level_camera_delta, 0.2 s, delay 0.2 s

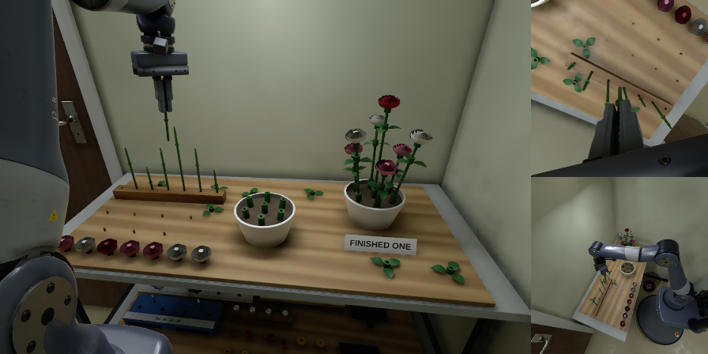R -246 176 689, -9 100 -3, -79 -9 -61, 5. Base. Camera 477, -2 48 88, 100 4 0

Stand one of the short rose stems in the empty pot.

R598521468498510503495 B500500500
